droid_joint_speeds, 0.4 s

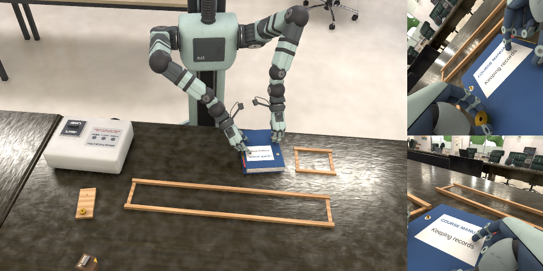R joints 106 3 54 89 18 22 8, 554 137 44, 0 65 -76, 100 1 1, 35, tips 16 7 105, 14 73 106, 5 37 62, -8 34 54. L joints 141 26 13 118 22 16 -13, 514 253 52, 0 0 -100, -100 -9 0, 19, tips 13 -24 105, 20 -54 105, 5 -55 105, -8 -34 55. Torso joints 592. Base. Camera 1609 -94 1170, -71 3 -71, 5 100 0

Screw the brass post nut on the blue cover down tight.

[0.00, 0.01, 0.00, 0.00, -0.01, 0.00, -0.01, 0.52, 0.000, 0.000, 0.000, 0.000, 0.000, 0.000, 0.000, 0.000, 0.000, 0.000, 0.000, 0.000, -0.03, 0.44, -0.27, -0.40, -0.94, -1.00, -2.05, 0.98, 0.000, -0.026, -0.009, -0.003, 0.014, -0.004, 0.000, 0.012, -0.006, 0.000, 0.000, -0.007, 0.000, 0.000, 0.000, 0.000]
